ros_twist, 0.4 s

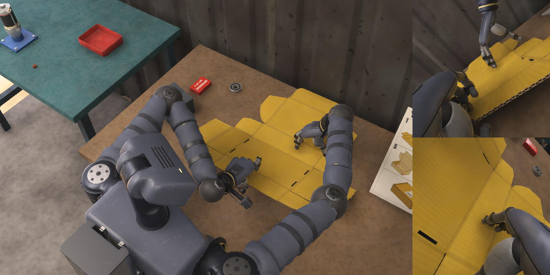R 663 -79 29, 2 -16 -99, -3 99 -16, 96, tips 15 -12 123, 21 106 124, 4 113 126, -13 107 122, -28 104 102. L 442 8 57, 40 1 -92, -92 -3 -40, 29, tips 16 -16 107, 16 -78 107, 6 -44 74, -10 -40 66, -21 -39 60. Base. Camera -271 -551 1370, 44 46 -77, 64 -77 -9

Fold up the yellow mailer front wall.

right_twist: {linear: {x: -0.113, y: -0.002, z: 0.083}, angular: {x: 0.28, y: 0.01, z: 0.00}}
right_gripper: {position: 0.096}
right_thumb: {thumb_x: 0.000, thumb_y: 0.000, thumb_z: 0.000}
right_index: {index_x: 0.000, index_y: 0.000, index_z: 0.000}
right_middle: {middle_x: 0.000, middle_y: -0.026, middle_z: 0.000}
right_ring: {ring_x: 0.000, ring_y: 0.000, ring_z: 0.000}
right_little: {little_x: 0.000, little_y: 0.000, little_z: 0.000}
left_twist: {linear: {x: -0.007, y: 0.050, z: -0.025}, angular: {x: -0.01, y: 0.05, z: -0.01}}
left_gripper: {position: 0.029}
left_thumb: {thumb_x: 0.000, thumb_y: 0.000, thumb_z: 0.000}
left_index: {index_x: 0.000, index_y: 0.000, index_z: 0.000}
left_middle: {middle_x: 0.000, middle_y: 0.000, middle_z: 0.000}
left_ring: {ring_x: 0.000, ring_y: 0.000, ring_z: 0.000}
left_little: {little_x: 0.000, little_y: 0.000, little_z: 0.000}
cmd_vel: {linear: {x: 0.000, y: 0.000}, angular: {z: 0.002}}
